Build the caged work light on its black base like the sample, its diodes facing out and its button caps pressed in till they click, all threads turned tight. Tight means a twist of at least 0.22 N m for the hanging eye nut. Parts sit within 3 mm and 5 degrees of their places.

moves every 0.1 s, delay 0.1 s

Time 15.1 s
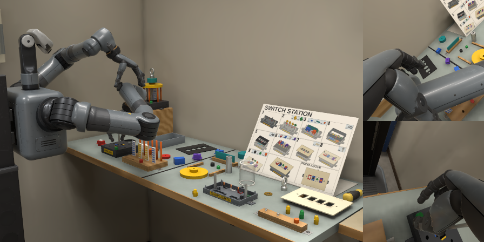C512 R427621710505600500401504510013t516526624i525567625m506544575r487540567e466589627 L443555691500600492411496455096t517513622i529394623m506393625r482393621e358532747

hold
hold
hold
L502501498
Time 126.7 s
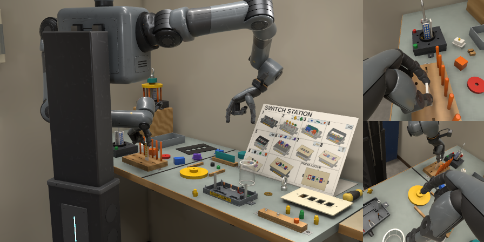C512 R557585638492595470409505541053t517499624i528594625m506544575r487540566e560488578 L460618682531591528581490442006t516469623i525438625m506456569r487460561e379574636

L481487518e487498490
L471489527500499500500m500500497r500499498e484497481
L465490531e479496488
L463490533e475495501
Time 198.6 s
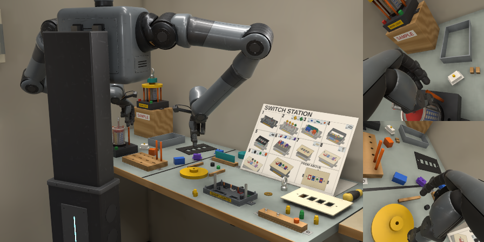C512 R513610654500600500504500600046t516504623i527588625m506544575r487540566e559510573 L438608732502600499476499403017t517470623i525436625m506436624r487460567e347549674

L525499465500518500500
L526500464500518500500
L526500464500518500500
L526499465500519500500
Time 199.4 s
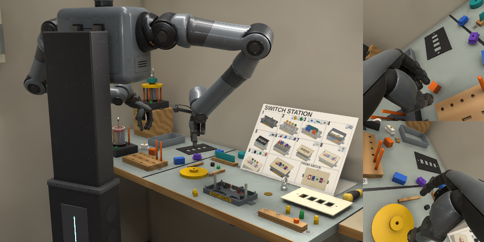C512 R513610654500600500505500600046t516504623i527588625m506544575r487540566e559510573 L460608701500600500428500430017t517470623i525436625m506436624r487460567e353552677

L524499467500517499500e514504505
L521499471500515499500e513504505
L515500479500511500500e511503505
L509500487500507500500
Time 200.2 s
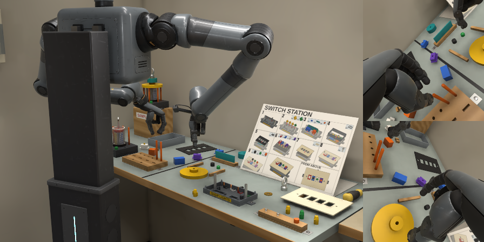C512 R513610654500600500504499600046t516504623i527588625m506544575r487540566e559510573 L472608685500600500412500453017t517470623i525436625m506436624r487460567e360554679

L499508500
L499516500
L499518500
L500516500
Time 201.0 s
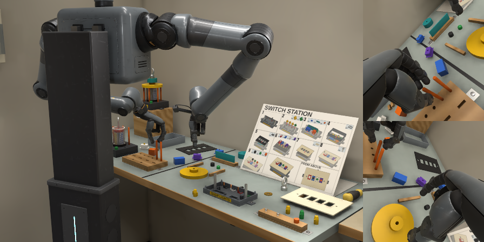C512 R514610654500600500504500600046t516504623i527588625m506544575r487540566e559510573 L471618685500600500412500453017t517470623i525436625m506436624r487460567e360557676

hold
Lt500495500i500505500m500505500
hold
Lt500495500i499505500m500505500
Lt500496500i499506500m500505500
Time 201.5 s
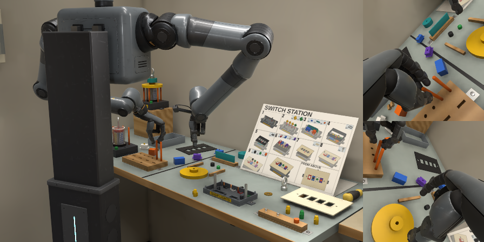C512 R513610654500600500504500600046t516504623i527588625m506544575r487540566e559510573 L472618685500600500412500453008t517466623i525441625m506441624r487460567e361557676

Lt500496500i499505500m500505500
Lt500496500i499506500m500505500
Lt500496500m500505500
Lt500498499i500502499m500501499
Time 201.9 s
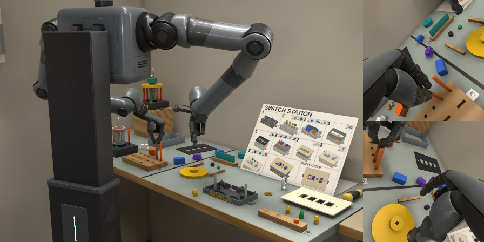C512 R513610654500600500504499600046t516504623i527588625m506544575r487540566e559510573 L472618685500600500412500453000t517463624i524446625m506446625r487460567e361557676

Lt500496499i500502499m500501499r500500498
Lt501494498i500502499m500503499r500500497
L500495500i500503499
L500486500r500500497
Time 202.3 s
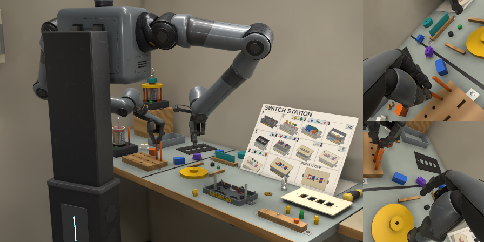C512 R514610654500600500504500600046t516504623i527588625m506544575r487540566e559510573 L472617685500600500412500453000t517462623i524447625m506446625r487460564e360557676

L497482502500502500500
L494485504500504500500
L487489509500508500500
L479492515500513500500e479469519
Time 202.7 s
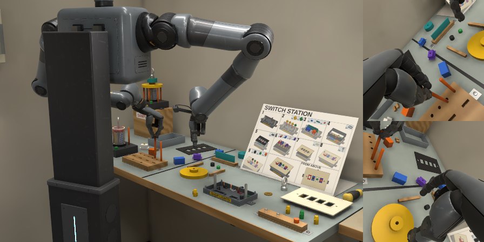C512 R514610654500600501504499600046t516504623i527588625m506544575r487540566e559510573 L469611687500600500409500459000t517461623i524447625m506446625r487460562e356552680

L473495519500517500500e476460522
L471496520500518499500e477457520
L472495520500518499500
L472495520500518500500
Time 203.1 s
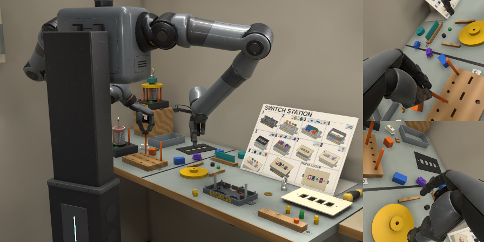C512 R513610654500600500504500600046t516504623i527588625m506544575r487540566e559510573 L456609695501600501401501485000t517461623i524447625m506446625r487460562e347533688

L472495520499518500500
L472495520499518500500
L473496520500518500500
L473496519500517500500
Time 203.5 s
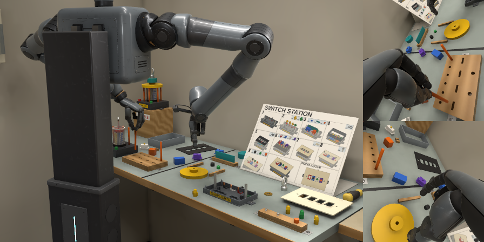C512 R513610654500600501505499600046t516504623i527588625m506544575r487540566e559510573 L444607704502600500401502512000t517461623i524447625m506446625r487460562e345512696

L473496519500516501500e504471507
L473496519499516501500e499489500
L472496518499518500500
L472495519499519500500
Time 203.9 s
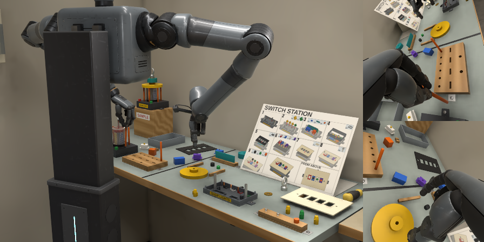C512 R514610654500600500505500600046t516504623i527588625m506544575r487540566e559510573 L432605713502600500407502535000t517461623i524447625m506446625r487460562e344504696

L473497519499519500500
L475501517499518500500
L480505513499516501500
L488508508499511501500
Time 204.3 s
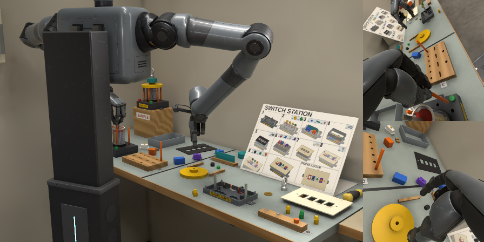C512 R513610654500600501504499600046t516504623i527588625m506544575r487540566e559510573 L421604720503600499419503559000t517461623i524447625m506446625r487460562e344506696

L494509504499506500500
L498506501500503500500
hold
hold
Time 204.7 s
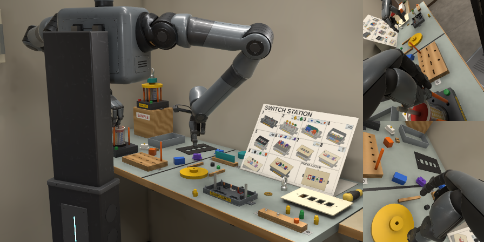C512 R513610654500600500505500600046t516504623i527588625m506544575r487540566e559510573 L419607721502600498423503563000t517461623i524447625m506446625r487460562e345508697

L499501501501500498500
L498503502501500496500
L498505501501500497500
L499506500501500498500
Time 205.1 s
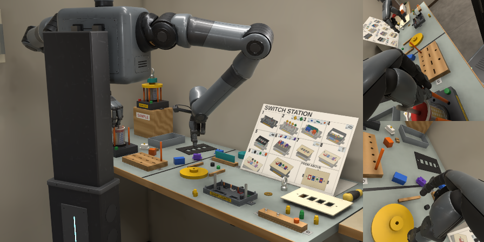C512 R513610654500600500504499600046t516504623i527588625m506544575r487540566e559510573 L419608722506600499423505564000t517461623i524447625m506446625r487460562e345509696

L500504500
hold
hold
L500501500
L500503500
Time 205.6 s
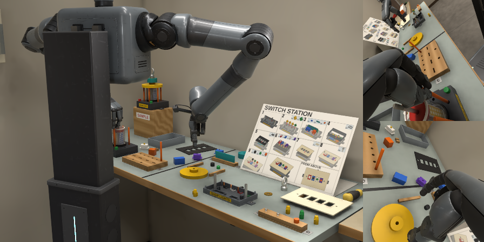C512 R514610654500600500504499600046t516504623i527588625m506544575r487540566e559510573 L419609722507600500423506564000t517461623i524447625m506446625r487460562e345510696

L500505500
L499505500
hold
hold
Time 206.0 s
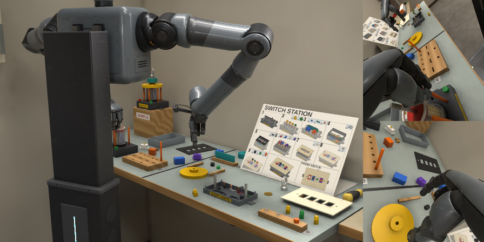C512 R513610654500600500505500600046t516504623i527588625m506544575r487540566e559510573 L419611722507600500423506564000t517461623i524447625m506446625r487460562e345511696

hold
L500504500e503501502
L500507500e503501502
L500508500
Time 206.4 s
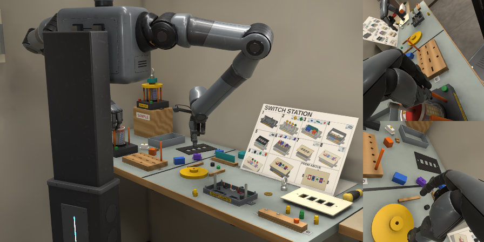C512 R513610654500600501505499600046t516504623i527588625m506544575r487540566e559510573 L419613722507600500423506564000t517461623i524447625m506446625r487460562e346511697

L500507500t500496499i500503499r500499499
Lt500499500i500500499m500499499r500499500
Lt500504500i501494500m500494499r500500503
L500500499t500508500i501488501m500491500r500501505
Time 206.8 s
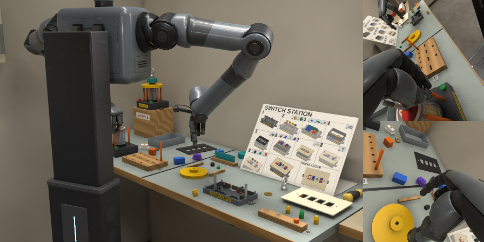C512 R513610654500600500504500600046t516504623i527588625m506544575r487540566e559510573 L419615722507600500423506564001t517462624i524446624m506444625r487459562e347512697

Lt500508500i501490500m500491500
Lm500495500
Lr500500501
hold
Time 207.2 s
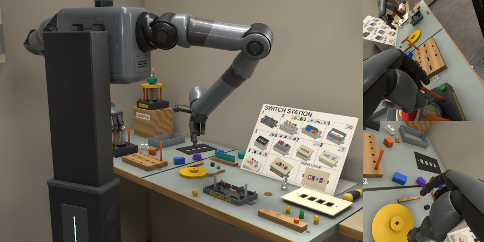C512 R514610654500600500505500600046t516504623i527588625m506544575r487540566e559510573 L419615722507600500423506564017t517470624i525436624m506436624r487460566e347512697

L500498500
L500490500
L501481499
L506477496500499500500
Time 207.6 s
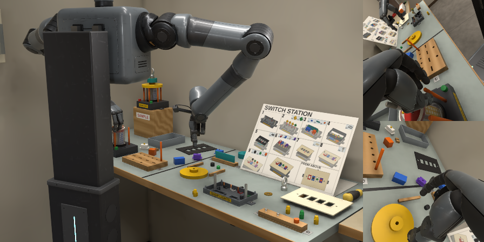C512 R513610654500600500504500600046t516504623i527588625m506544575r487540566e559510573 L419610722507600500423506564017t517470624i525436624m506436624r487460567e345510697

L513478490
L525485481500498501500
L536493474500497502500e510496508
L542498469500497502500
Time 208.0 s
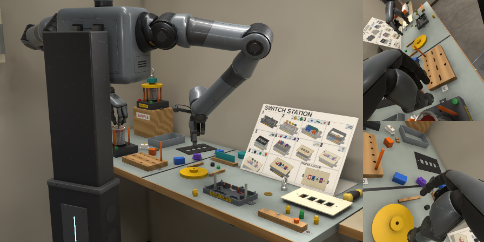C512 R513610654500600501504499600046t516504623i527588625m506544575r487540566e559510573 L429604714506600500421504561017t517470624i525436624m506436624r487460567e346506698

L543500469500498501500
L542501468500498501500
L541502468500497501500e525508513
L542503468499497501500e528510513
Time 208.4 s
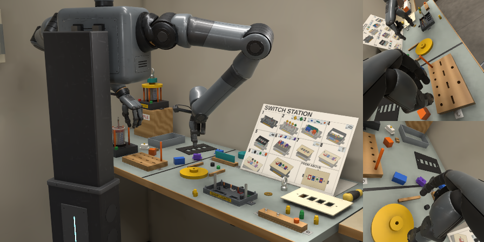C512 R513610654500600500505500600046t516504623i527588625m506544575r487540566e559510573 L448605700503600500419502558017t517470624i525436624m506436624r487460567e355509703

L542503468499497501500e531512512
L541504469500497501500
L540504470
L535503474500498500500
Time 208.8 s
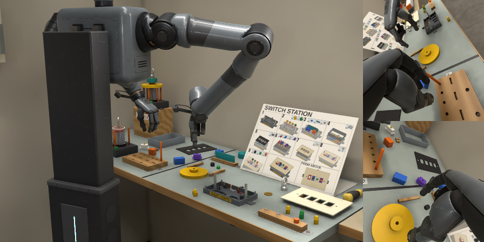C512 R514610654500600500505500600046t516504623i527588625m506544575r487540566e559510573 L466606687501600500417501556017t517470624i525436624m506436624r487460567e369516708

L528503479500498501500
L519503485500498500500
L511502491
L505501496500499500500
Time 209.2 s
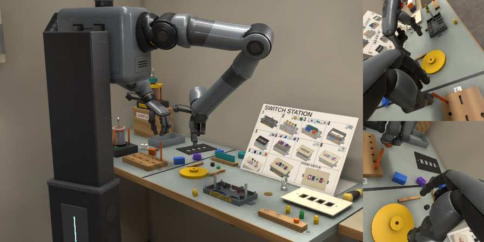C512 R514610654500600501505499600046t516504623i527588625m506544575r487540566e559510573 L476608680500600500416500554017t517470624i525436624m506436624r487460567e377522708

hold
hold
hold
L499508502
